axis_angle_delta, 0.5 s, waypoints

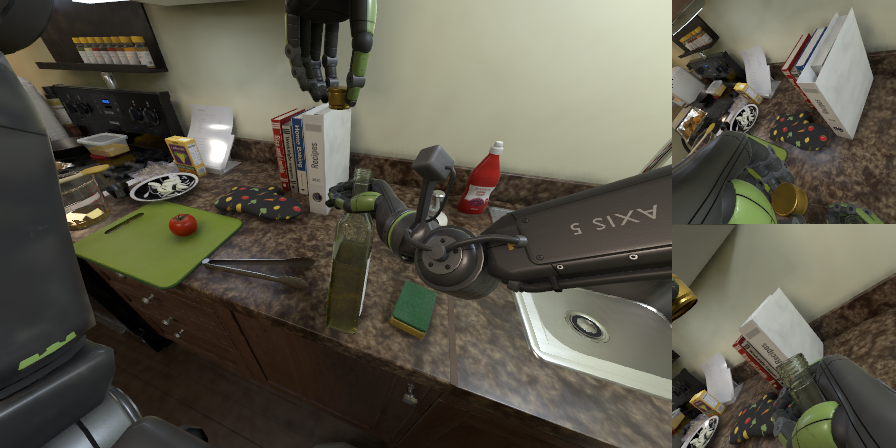R 414 151 220, 9 97 -23, 100 -9 1, 0, tips 18 50 117, 21 61 123, 6 42 122, -12 64 121, -27 80 110. L 424 141 378, 0 -1 -100, -57 -82 1, 28, tips 15 -24 124, 21 -67 126, 4 -66 125, -12 -61 122, -28 -63 110. Head 20 38. Camera 103 30 422, 74 27 -62, 34 -94 0

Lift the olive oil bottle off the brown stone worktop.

right position: 0.0 0.0 0.0; rotation: 0.04 -0.34 -0.94 0.1; gripper: 0.9; thumb: -0.3 -1.7 0.6; index: 0.0 0.9 0.2; middle: -0.2 0.3 0.2; ring: 0.0 0.0 0.1; little: 0.0 0.2 0.0
left position: 0.0 0.0 0.0; gripper: 2.4; thumb: 0.0 -0.3 0.0; index: 0.0 0.2 0.0; middle: 0.0 0.1 0.0; ring: 0.0 -0.1 0.0; little: 0.0 0.0 0.0
head: 0.0 0.1
